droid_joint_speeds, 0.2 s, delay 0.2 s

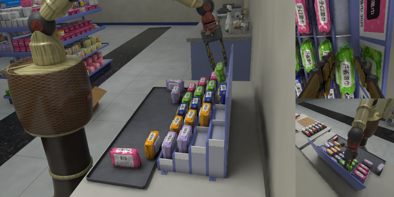R joints -9 50 17 53 -5 46 -70, 866 115 273, 23 -3 -97, 96 -13 24, 44. Torso joints 406. Base. Camera 780 -1194 678, -20 89 -40, 98 17 -10

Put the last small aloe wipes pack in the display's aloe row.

[-0.01, 0.15, 0.01, -0.09, -0.02, -0.06, 0.07, 0.69, 0.000, 0.000, 0.000, 0.00]
